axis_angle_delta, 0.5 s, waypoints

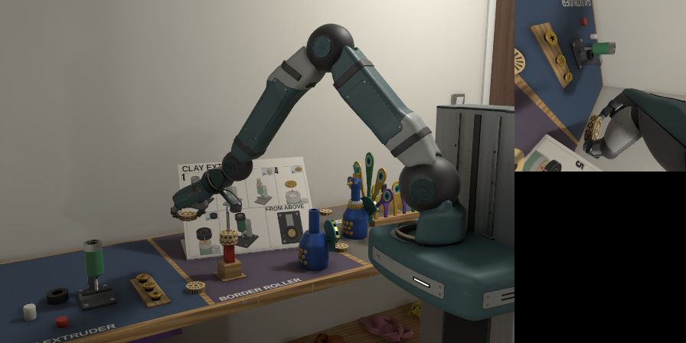R 440 -501 970, -8 -73 -68, 99 -12 0, 27, tips 15 16 124, 15 73 126, 6 44 63. Base. Camera 694 746 1328, -34 -92 -19, -94 35 -2

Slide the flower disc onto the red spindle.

position: -7.3 4.9 5.5; rotation: 0.15 0.02 -0.99 2.5; gripper: 1.2; thumb: 0.1 1.4 -0.2; index: 0.1 -1.3 -0.2; middle: 0.0 0.1 0.0
base: 0.0 0.0 0.0
